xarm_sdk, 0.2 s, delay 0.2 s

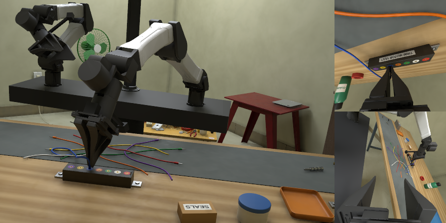R 207 -160 218, 43 72 -55, 87 -16 47, 75. L 656 139 40, 62 -7 -78, 12 99 1, 4. Camera 1364 443 396, -94 -18 -28, -21 97 9
right.set_servo_cartesian([207.3, -160.3, 218.2, 139.3, -43.8, 110.3])
right.set_gripper_position(850)
left.set_servo_cartesian([656.4, 138.8, 39.6, 179.3, 38.7, 172.6])
left.set_gripper_position(49)

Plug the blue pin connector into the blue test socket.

left.set_servo_cartesian([656.9, 142.6, 39.7, 178.5, 39.0, 172.6])
left.set_gripper_position(276)
